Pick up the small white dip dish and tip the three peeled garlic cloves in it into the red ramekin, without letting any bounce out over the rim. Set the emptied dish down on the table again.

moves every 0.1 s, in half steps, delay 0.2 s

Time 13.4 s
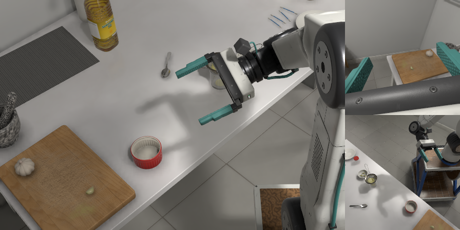C548 R490696434408523469462465586110

hold
R505504508
R512510519498504498500
R524522540496508496500
R538534563495510494500
R546542578495512492500
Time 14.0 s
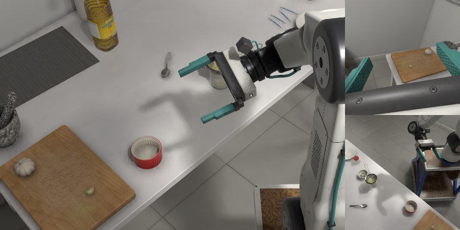C548 R492698437407523470464466587110

R550546580493514491500
R550546584493514491500
R550546584493514491500
R550548584493514491500
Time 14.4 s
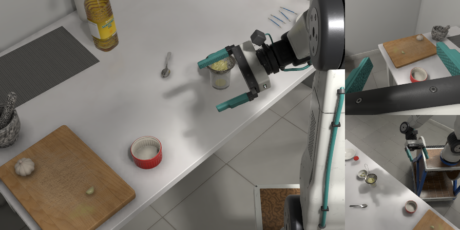C548 R503707454406527478470472591110

R552548583495514490500
R552546583495514492500
R550546584493514493500
R550546586493514491500
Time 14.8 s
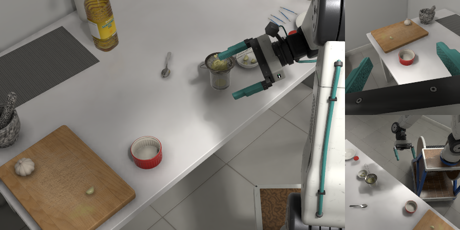C548 R514718473407533486478479595110

R550546584495514490500
R552546583493516491500
R550548586493516491500
R550548584493516491500
